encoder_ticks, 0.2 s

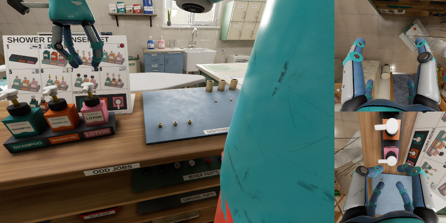R joints 69 57 -52 98 87 -102 139, 479 -264 215, 1 0 -100, 8 -100 0, 44, tips 0 -29 123, 29 0 123, 0 29 123, -29 0 123. L joints 81 67 -51 103 -78 108 -34, 436 285 322, 0 0 -100, 0 -100 0, 126, tips 0 73 123, 73 0 123, 0 -73 123, -73 0 123. Torso joints 540. Base. Head -58 31. Camera 124 -76 277, 45 -73 -52, -85 -53 0
2837,2693,1455,3164,3034,891,3631,44,0,-29,123,29,0,123,0,29,123,-29,0,123,2965,2807,1469,3220,1160,3280,1666,126,0,73,123,73,0,123,0,-73,123,-73,0,123,540,0,0,2048,1388,2401

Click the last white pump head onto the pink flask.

2845,2801,1441,3260,3106,913,3646,44,0,-29,123,29,0,123,0,29,123,-29,0,123,2967,2807,1469,3219,1161,3282,1667,126,0,73,123,73,0,123,0,-73,123,-73,0,123,538,0,0,2048,1388,2401
